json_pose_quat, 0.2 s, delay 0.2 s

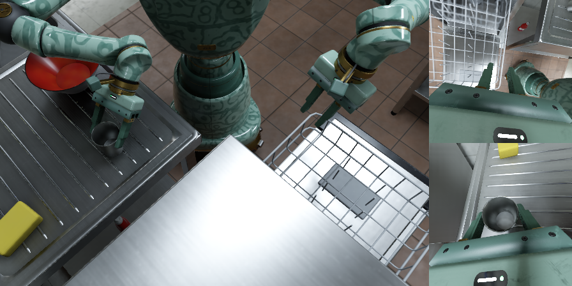R 537 -237 65, 64 -39 -66, -52 -86 0, 68. L 568 236 207, 14 -33 -93, -76 -64 11, 31. Camera 952 50 833, -45 -2 -89, 0 100 -3
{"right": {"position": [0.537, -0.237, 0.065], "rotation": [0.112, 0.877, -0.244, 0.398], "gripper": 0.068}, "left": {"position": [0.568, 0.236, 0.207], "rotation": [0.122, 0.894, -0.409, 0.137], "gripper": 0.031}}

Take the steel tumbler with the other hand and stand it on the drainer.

{"right": {"position": [0.536, -0.236, 0.060], "rotation": [0.110, 0.880, -0.239, 0.394], "gripper": 0.096}, "left": {"position": [0.568, 0.236, 0.206]}}
